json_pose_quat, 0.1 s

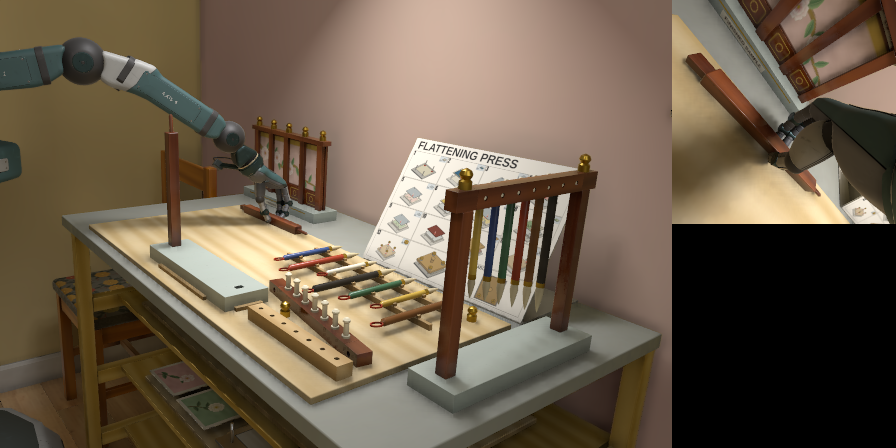R 534 602 31, 20 -8 -98, 38 92 0, 18, tips 15 29 124, 24 62 125, 6 62 125. Base. Camera 1394 -695 462, -45 85 -28, 88 48 5
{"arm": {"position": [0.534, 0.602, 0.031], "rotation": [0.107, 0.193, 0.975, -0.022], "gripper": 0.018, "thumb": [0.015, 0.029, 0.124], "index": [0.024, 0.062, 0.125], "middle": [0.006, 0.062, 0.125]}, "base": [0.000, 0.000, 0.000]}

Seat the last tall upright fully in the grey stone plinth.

{"arm": {"position": [0.534, 0.602, 0.030], "gripper": 0.001, "thumb": [0.018, 0.055, 0.115], "index": [0.022, 0.051, 0.121], "middle": [0.005, 0.051, 0.120]}}
